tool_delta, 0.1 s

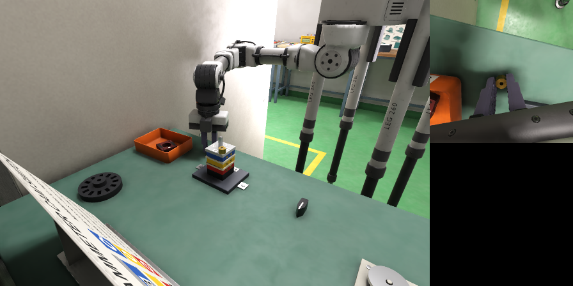R -21 373 662, 1 100 0, 98 -1 -21, 17. Base. Camera 390, -1 47 88, 100 1 0

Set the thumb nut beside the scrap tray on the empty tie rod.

R500500495500500500484 B500500500
